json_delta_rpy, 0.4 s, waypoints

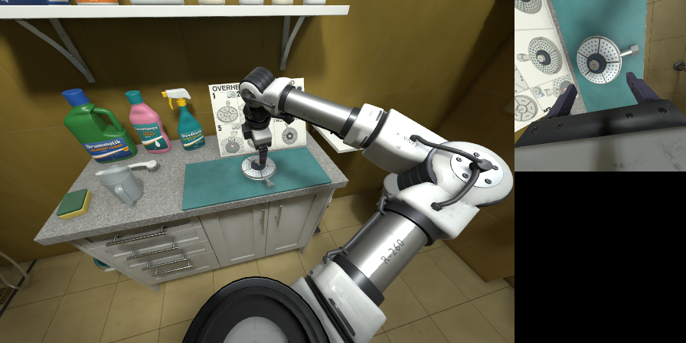R 717 -10 156, 30 -2 -95, -92 -26 -29, 90. Camera 252 -1 500, 72 -1 -70, -1 -100 0

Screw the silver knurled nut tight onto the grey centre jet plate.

{"arm": {"position": {"x": -10.9, "y": -0.1, "z": 10.5}, "rotation": {"roll": -2.5, "pitch": -4.2, "yaw": 7.2}}}
